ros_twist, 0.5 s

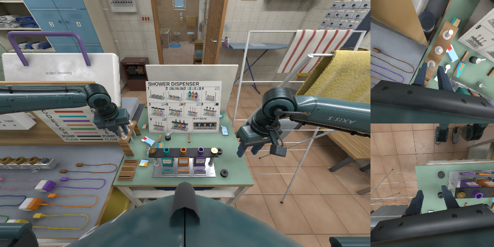R 361 -223 185, 0 0 -100, -19 98 0, 46. L 485 281 159, 19 6 -98, 26 -96 0, 26. Base. Head 0 44. Camera 112 0 564, 72 0 -69, 0 -100 0

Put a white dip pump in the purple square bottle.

right_twist: {linear: {x: 0.000, y: 0.000, z: 0.000}, angular: {x: 0.00, y: 0.00, z: 0.00}}
right_gripper: {position: 0.046}
left_twist: {linear: {x: 0.006, y: 0.002, z: -0.031}, angular: {x: 0.00, y: 0.00, z: 0.00}}
left_gripper: {position: 0.026}
cmd_vel: {linear: {x: 0.000, y: 0.000}, angular: {z: 0.000}}
head: {pan: 0.00, tilt: 0.00}
